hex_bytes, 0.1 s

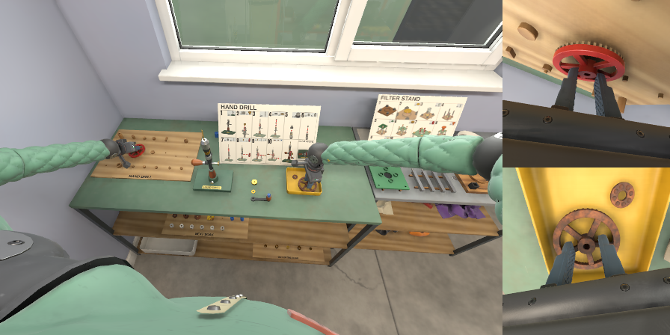R 271 868 581, 0 100 0, -11 0 99, 33. L -611 854 785, 4 73 68, -98 16 -12, 23. Base. Camera 896, 0 79 61, 100 0 0

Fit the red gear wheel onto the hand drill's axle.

7FF80975E800800800B367BD7E27A281981283CFFC800800800
